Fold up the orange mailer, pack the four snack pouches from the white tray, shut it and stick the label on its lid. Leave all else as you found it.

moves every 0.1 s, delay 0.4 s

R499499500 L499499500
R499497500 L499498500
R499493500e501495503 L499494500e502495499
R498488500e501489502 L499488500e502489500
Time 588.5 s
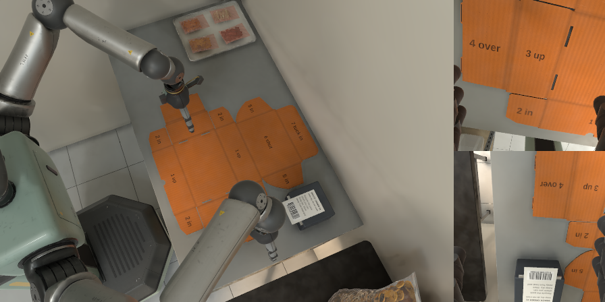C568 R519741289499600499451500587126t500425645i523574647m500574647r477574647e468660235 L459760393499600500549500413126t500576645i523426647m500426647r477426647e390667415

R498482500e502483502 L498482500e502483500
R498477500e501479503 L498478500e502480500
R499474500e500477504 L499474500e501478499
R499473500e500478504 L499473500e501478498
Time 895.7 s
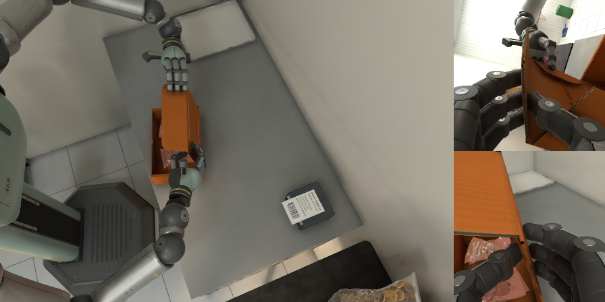C568 R471743351514532594599494488002t500486644i523502643m500506645r477509647e406739238 L460729395514500401483599498000t500504642i523488647m500490645r477492645e372690458

L500504499502500480500
L501504499502500480500
L500503499502500480500
L501503499501500480500
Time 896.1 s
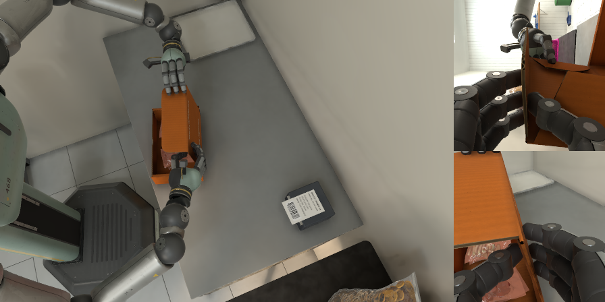C568 R472743351514532594599494487002t500486644i523502642m500506645r477509647e406739238 L460731395514499401512599500000t500504642i523488646m500490645r477492645e372690458

L501504499501500481500
L501504499502499481500t500476484i500523489r500510496
L502504500502499480500
R495499498499500497500 L497506500502499481500i500526488r500508497
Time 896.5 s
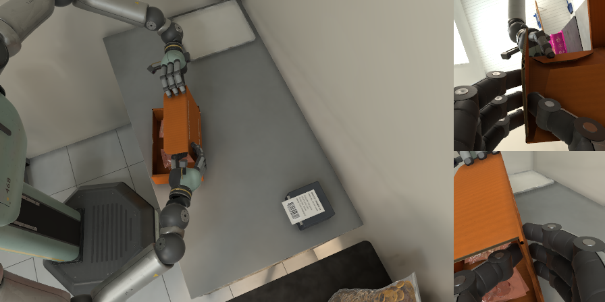C568 R472743351514532594599494487002t500486644i523502642m500506645r477509647e406739238 L460733395513497401539592502000t500504642i523488646m500490645r477492645e374691458

R488499498496499490500r500479489 L487508499502499483500
R482500498493497485500 L480510499503498483500i500528486r500506497
R479501498493495484500 L478511499503498482500
R481502498493495484500 L478510498502499481500
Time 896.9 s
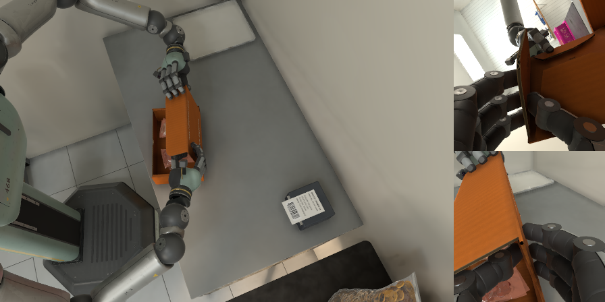C568 R472743351514532594599494487002t500486644i523502642m500506645r477509647e406739238 L461735395511494401563577503000t500504642i523485647m500490645r477494645e377692457

R482504498492494484500 L478512497502499481500
R483506498492493485500i500484490m500489495 L480513497502499481500
R483507498492493485500 L481514498502500480500i500525488r500509496
R484509498492493485500 L483515498501500480500
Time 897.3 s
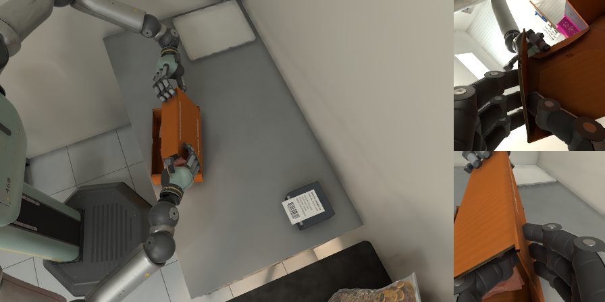C568 R465743351516537592596474493002t500485644i523501642m500505645r477509647e404740235 L454738395511494401581559505000t500504642i523486646m500489645r477493645e373691458

R484510498492492484500t500526486i500485491m500490495 L483516498501500481500
R485511498492492484500t500525488i500487492m500492496r500483491 L484517498502500481500
R486512498492492485500t500526487 L487517499502499481500
R487514498492491486500t500523489i500488494m500494497r500485492 L488518499502499481500
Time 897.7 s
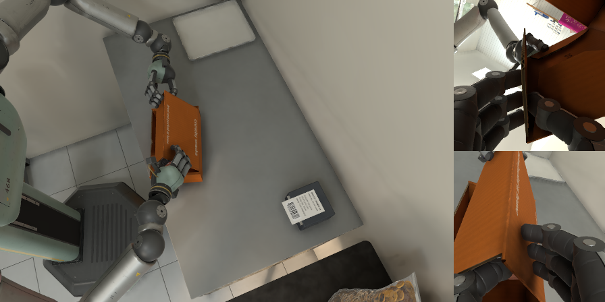C568 R458746350516542589588452507002t500485644i523500640m500504644r477508647e402739231 L446744394509493401594535506000t500504642i523487646m500489645r477492645e370691459

R488515498492491485500t500527486i500487493m500492496r500484491 L489519499502500480500
R488516498492491485500t500529484i500486492r500484491 L491519499501500480500
R489518497492490486500r500484492 L491520499501500481500
R491514497493492489500i500486493r500485493 L493515499502500485500
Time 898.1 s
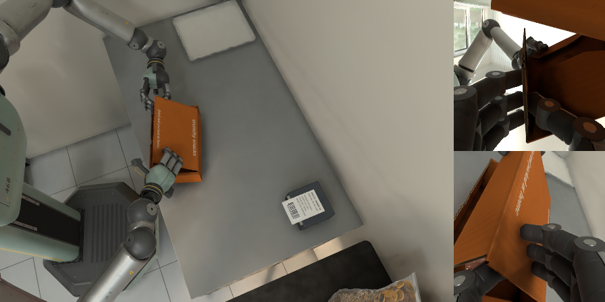C568 R452751350516548586572434523002t500484645i523501640m500504644r477507646e400739228 L439752393508493401599507507000t500504642i523487646m500489645r477492645e370693458

R495508497r500486493
L499504500501499497500i500523488r500508496
hold
hold
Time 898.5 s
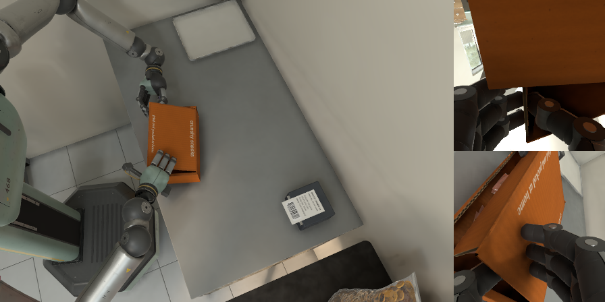C568 R448757350516552584551423538003t500483645i523502641m500504644r477505645e399738226 L435761393505492400598479507000t500504642i523487646m500489645r477492645e372697456

hold
hold
hold
hold
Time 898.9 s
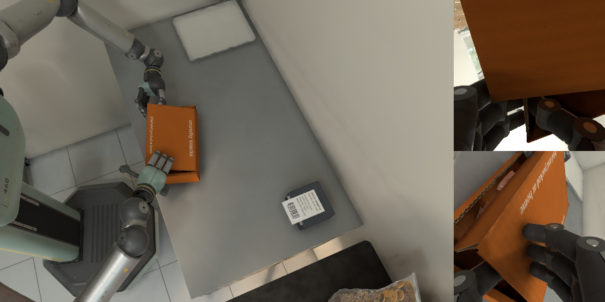C568 R446757349517553583546421541003t500484645i523503641m500504644r477505645e399738226 L434762393505492400596474507000t500504642i523487646m500490645r477492645e372698455

hold
hold
Rt500530483r500487494
Rt500527485i500486494m500492497r500488495
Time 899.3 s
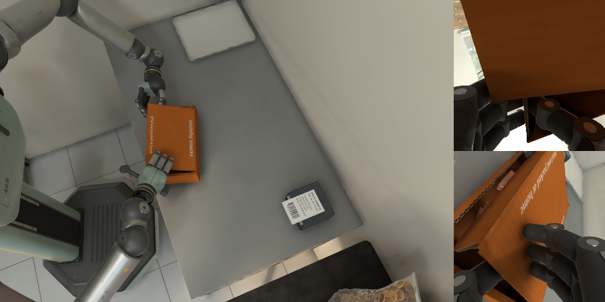C568 R447757349516553583546421541003t500484645i523503641m500504644r477505645e399738226 L434762393505492400597475507000t500504642i523487646m500490645r477492645e372698455

R499505498t500513495i500493498m500496499r500495498
R499503498t500499500i500499500m500500499r500499500
R499502498i500501500m500501500r500501500
R499500498t500499500
R500499484t500499500i500501500m500501500r500500499 Lt500475483i500520492m500514494r500513494
R502499463t500499500i500501500r500501499
R508496459497499499500t500495499i500507501m500507500r500506499
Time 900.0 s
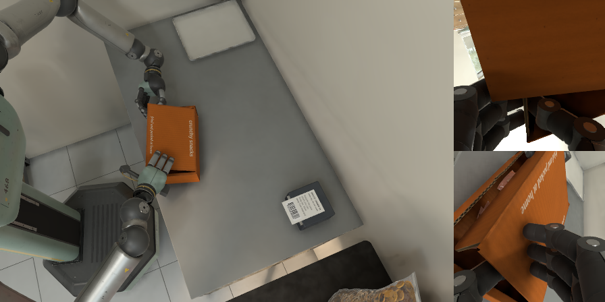C568 R446757349516553583546421541004t500483646i523504641m500505645r477506645e400738226 L434762393505492400597475507000t500504642i523487646m500490645r477492645e372698455

R514492471494496498500t500494499i500513503m500514501r500513501
R522487489490494496500t500496499i500513503 L501504500
R527484502486493495500t500499499i500509503m500509501
R527483510485493495500i500505502m500503501
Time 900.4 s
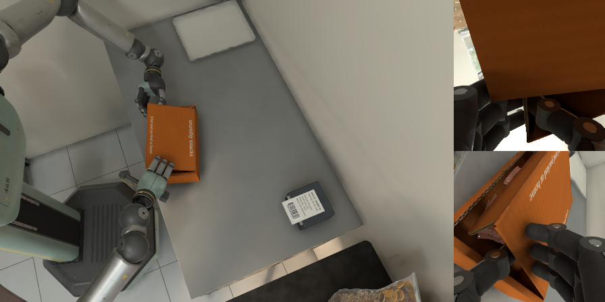C568 R447757342516555582546422543009t500481646i523505642m500507645r477508645e398735220 L434762393505492400596474507000t500504642i523487646m500490645r477493645e372698455

R524486516487494496500t500501500i500503502m500501501
R518493526491496497500e542478532
R510501538495498499500e531485534
R505507542498499499500
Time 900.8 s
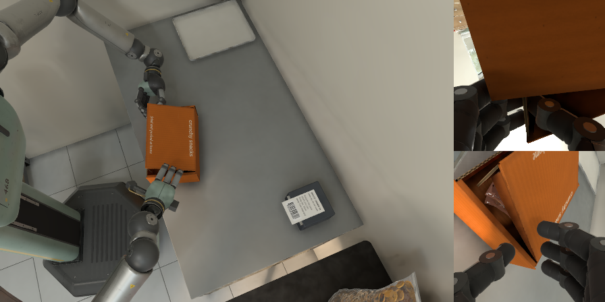C568 R455753335513565575538427557026t500476645i523518645m500520646r477520646e411728220 L434762393505492400596474507000t500504642i523487647m500490645r477493645e372698455

R502509539 Lt500477485i500519493m500513495r500511495
R499510528 Lt500489494i500509497m500506498r500505498
R496511518 L501503500t500501500i500501500m500499500r500499500
R495513511 Li500499500
